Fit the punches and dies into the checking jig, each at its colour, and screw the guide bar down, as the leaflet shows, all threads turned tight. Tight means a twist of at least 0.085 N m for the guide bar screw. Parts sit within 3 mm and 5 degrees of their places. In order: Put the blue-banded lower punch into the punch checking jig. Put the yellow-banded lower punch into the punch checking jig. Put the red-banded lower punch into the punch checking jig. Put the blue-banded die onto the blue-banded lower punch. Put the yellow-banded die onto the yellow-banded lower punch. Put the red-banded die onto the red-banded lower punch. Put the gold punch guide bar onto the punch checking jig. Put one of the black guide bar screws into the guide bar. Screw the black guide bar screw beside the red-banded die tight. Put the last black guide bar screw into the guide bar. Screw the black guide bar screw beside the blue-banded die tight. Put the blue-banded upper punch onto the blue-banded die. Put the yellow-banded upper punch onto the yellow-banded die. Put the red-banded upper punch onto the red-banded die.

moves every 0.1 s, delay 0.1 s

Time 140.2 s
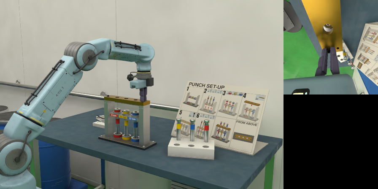C511 R503575591501600501564499577008e446522532

R502501497500553500500
R501501497500554500500e496500504
R501501497500553500500
R500501497500552500500
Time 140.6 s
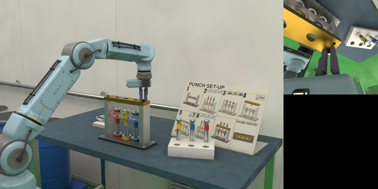C511 R504575590501600501600499507008e443522535

R500501497500553500500
R500501497500553501500
R499501497500553501500
R499501498500540500500
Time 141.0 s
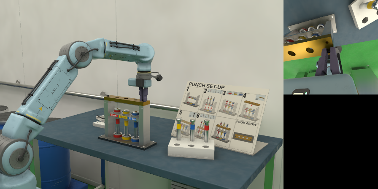C511 R503575590501600501575500434008e440522538

R500501498499518500500
R500501499499504500500
hold
R500501499500499500510
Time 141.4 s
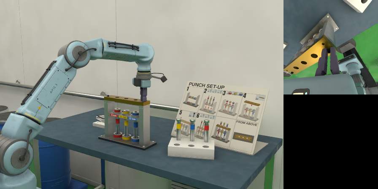C511 R503575589501600501547500412008e438523540

hold
hold
R500500500
hold
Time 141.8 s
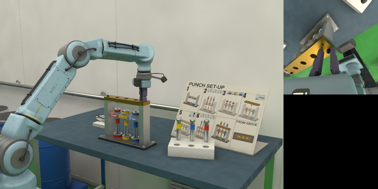C511 R503576589501600501547500412018e438522539

R501499500500486500500
R503498500500464500500
R504498500500450500500
R503499501500447500500
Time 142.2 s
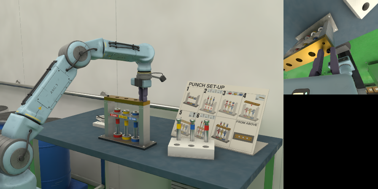C511 R504575589501600501568500426018e439522538

R501500503500447500500
R501500504500447500500
R500500504500446500500e510501493
R499500504500445500500e510500492
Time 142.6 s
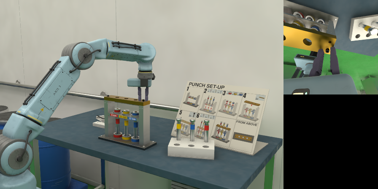C511 R505575590501600500600499508018e444523535

R499500503500447500500
R498501503500446500500
R497501503500446500500
R497500502500447500500
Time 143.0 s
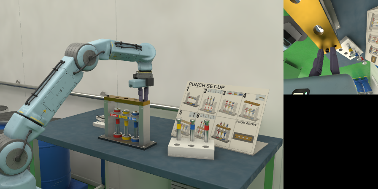C511 R504575592501600501563499578018e447523532

R496500501500447500500
R496500500500447500500
R496500500500446500500
R497500499500446499500
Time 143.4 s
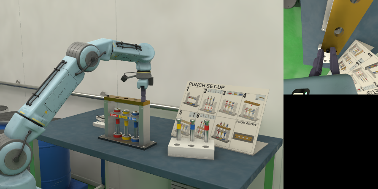C511 R502575592501600500487500599018e449523530

R497500498500446499500
R496499498500446500500
R497500498500446500500e507500490
R498500497500446500500
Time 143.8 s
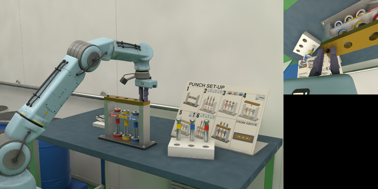C511 R501575591501600500419501559018e451522526

R500500496500447500500
R500500496500448500500
R500500496500449500500
R501500496500449500500
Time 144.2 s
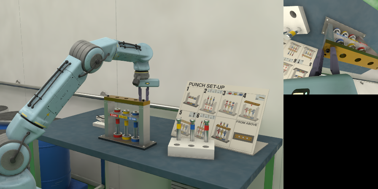C511 R501575590501600500401501484018e453522523

R501500497500448500500
R502500497500449500500
R503500498500448500500e509504492
R504500498500449500500
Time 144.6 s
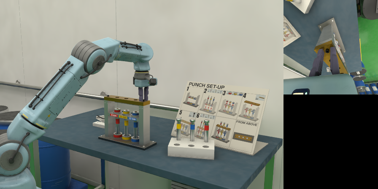C511 R501575588501600500433501426018e455523521

R504500499500450500500
R502500501500462500500
R501501502500481500500
R501501503500495500482
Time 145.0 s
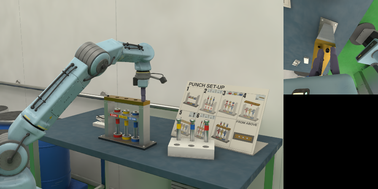C511 R503575588501600500496500400018e458525519

R500500502
hold
hold
hold
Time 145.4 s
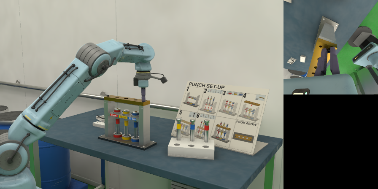C511 R503575589501600500501500400009e459525520

hold
R499500500500512500500
R499500500500532500500
R498500500500546500500
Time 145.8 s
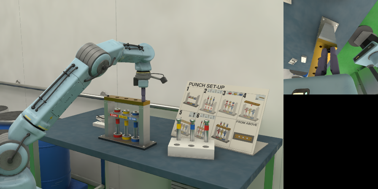C511 R503575589501600500494500400009e458525520

R498500500500551500500e495498502
R498500501500552500500
R499500501500552500500
R499500501500551500500
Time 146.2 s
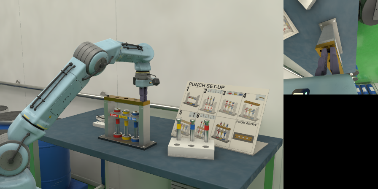C511 R502575589501600500422501437009e455524522

R499500501500552500500
R500500502500553500500
R500500502500552500500
R501500502500551500500e496499505
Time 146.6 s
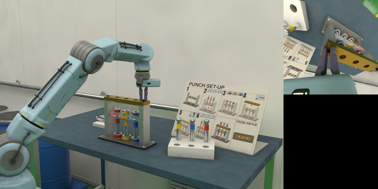C511 R502575590501600501401501510009e452523525

R501500501500551500500
R502500501500553500500
R502500501499554500500
R502500501500553500500
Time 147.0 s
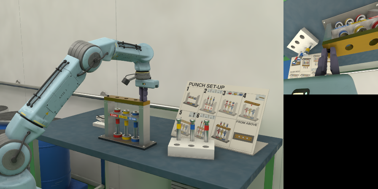C511 R502575591501600501437500578009e450522528

R502500500500553500500
R502501500500554500500
R502501499500554500500e497501505
R502501499500553501500
